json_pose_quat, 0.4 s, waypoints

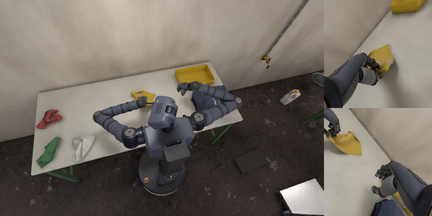R 419 -251 1003, 0 0 -100, 94 35 0, 30, tips 15 24 124, 21 69 126, 4 70 125, -12 70 122, -28 72 109. L 437 61 899, 0 0 -100, -95 32 0, 3, tips 18 -42 122, 20 -60 125, 4 -59 124, -13 -56 122, -28 -58 109. Base. Camera -318 183 2170, 47 -18 -87, -27 -96 5
{"right": {"position": [0.419, -0.251, 1.003], "rotation": [0.000, 0.571, 0.821, 0.002], "gripper": 0.030, "thumb": [0.015, 0.024, 0.124], "index": [0.021, 0.069, 0.126], "middle": [0.004, 0.070, 0.125], "ring": [-0.012, 0.070, 0.122], "little": [-0.028, 0.072, 0.109]}, "left": {"position": [0.437, 0.061, 0.899], "rotation": [0.001, -0.585, 0.811, 0.001], "gripper": 0.003, "thumb": [0.018, -0.042, 0.122], "index": [0.020, -0.060, 0.125], "middle": [0.004, -0.059, 0.124], "ring": [-0.013, -0.056, 0.122], "little": [-0.028, -0.058, 0.109]}, "base": [0.000, 0.000, 0.000]}

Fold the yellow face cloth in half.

{"right": {"rotation": [0.001, 0.566, 0.824, 0.002], "gripper": 0.031, "index": [0.021, 0.070, 0.125], "middle": [0.004, 0.069, 0.125], "little": [-0.027, 0.073, 0.109]}, "left": {"position": [0.400, 0.103, 0.888], "rotation": [0.001, -0.576, 0.817, 0.001], "gripper": 0.000, "thumb": [0.017, -0.051, 0.118], "index": [0.020, -0.053, 0.122], "middle": [0.004, -0.058, 0.123], "ring": [-0.013, -0.057, 0.122], "little": [-0.028, -0.059, 0.109]}, "base": [0.000, 0.000, 0.001]}
